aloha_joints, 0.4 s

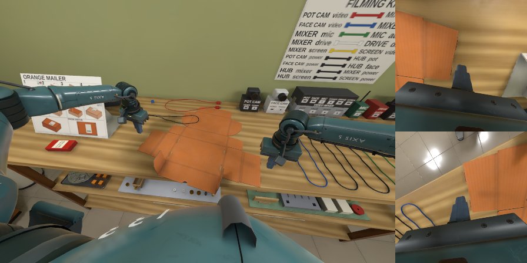R joints 91 44 -108 105 -94 77 -112, 441 -199 59, -1 -5 -100, 11 99 -5, 0. L joints 93 56 -111 80 -88 74 -163, 509 397 59, -1 6 -100, 11 99 6, 0. Torso joints 477. Base. Head 12 44. Camera 110 18 509, 70 15 -70, 21 -98 0
[1.625, 0.981, -1.932, 1.394, -1.539, 1.296, -2.842, 0.00, 1.595, 0.766, -1.878, 1.827, -1.644, 1.339, -1.962, 0.00, 0.477, 0.000, 0.000, 0.000, 0.214, 0.770]

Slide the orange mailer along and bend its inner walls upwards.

[1.566, 0.956, -1.938, 1.367, -1.553, 1.240, -2.835, 0.00, 1.539, 0.742, -1.895, 1.787, -1.686, 1.292, -1.962, 0.00, 0.477, 0.000, 0.000, 0.000, 0.214, 0.770]
